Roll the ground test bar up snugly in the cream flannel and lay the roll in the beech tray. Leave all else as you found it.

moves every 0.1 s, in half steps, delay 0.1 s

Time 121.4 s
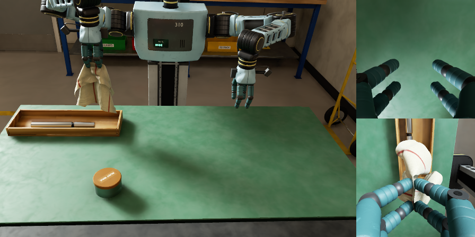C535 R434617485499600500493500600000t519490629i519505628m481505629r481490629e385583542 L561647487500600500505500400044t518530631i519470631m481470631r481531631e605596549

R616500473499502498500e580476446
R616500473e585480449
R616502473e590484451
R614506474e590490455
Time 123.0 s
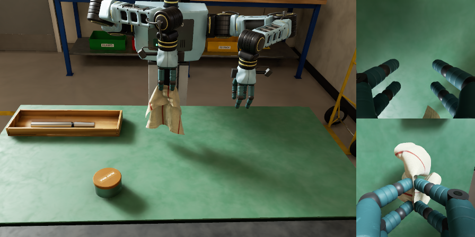C535 R494629473500600501494499600000t519490629i519505628m481505629r481490629e434582520 L561647487500600500505500400044t518530631i519470631m481470631r481531631e605596550

R499498503
hold
hold
hold
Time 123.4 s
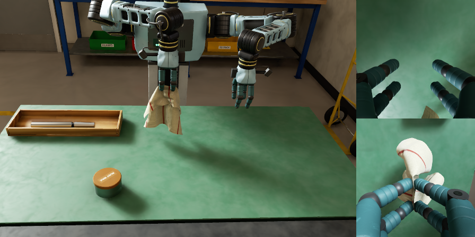C535 R495629473500600500494500600000t519490629i519505628m481505629r481490629e435582520 L561647487500600500505500400044t518530631i519470631m481470631r481531631e605596550

hold
R494498502
hold
hold
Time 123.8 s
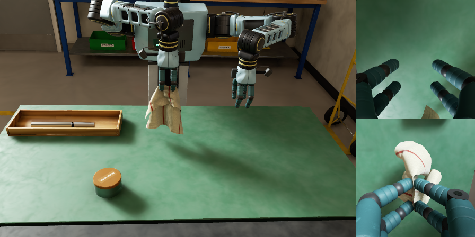C535 R494629473500600500494500600000t519490629i519505628m481505629r481490629e435582520 L561647487500600500505500400044t518530631i519470631m481470631r481531631e605596550

hold
hold
hold
hold
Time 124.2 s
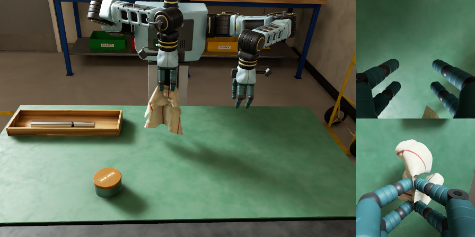C535 R494629473500600500494500600000t519490629i519505628m481505629r481490629e435582520 L561647487500600500505500400044t518530631i519470631m481470631r481531631e605596550

hold
hold
hold
hold
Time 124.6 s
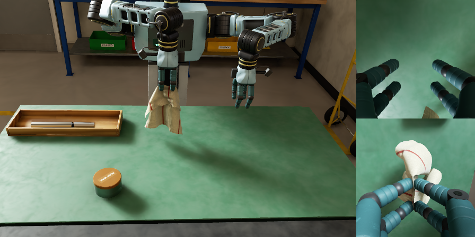C535 R494629473500600500494500600000t519490629i519505628m481505629r481490629e435582520 L561647487500600500505500400044t518530631i519470631m481470631r481531631e605596550

hold
hold
hold
hold
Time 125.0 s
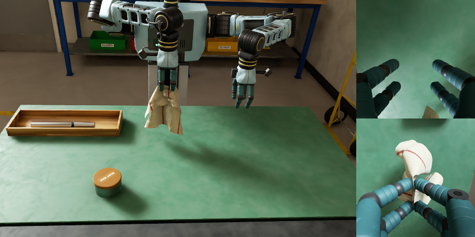C535 R494629473500600500494500600000t519490629i519505628m481505629r481490629e435582520 L561647487500600500505500400044t518530631i519470631m481470631r481531631e605596550

hold
R495502526
R491504548
R484504572
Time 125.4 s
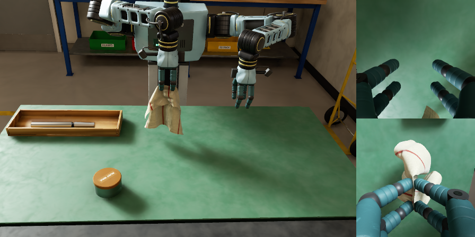C535 R494629474500600500494500600000t519490629i519505628m481505629r481490629e434581521 L561647487500600500505500400044t518530631i519470631m481470631r481531631e605596550

R482504584e445482514
R482504588e446482516
R481506591e451482518
R483506590e453484518
